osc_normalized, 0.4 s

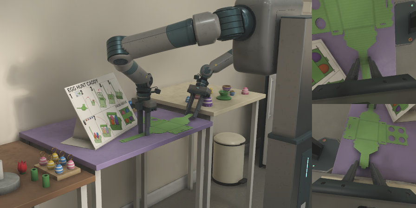R 558 -175 23, 0 50 -86, 100 0 0, 46. L 558 191 12, 0 0 -100, -100 0 0, 33. Base. Camera -778 1526 661, 66 -70 -26, -73 -69 0

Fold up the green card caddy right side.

[-0.012, 0.001, -0.008, 0.000, 0.001, -0.014, 0.33, 0.000, -0.041, 0.175, 0.376, -0.003, 0.000, 0.58, 0.000, 0.000, 0.000]
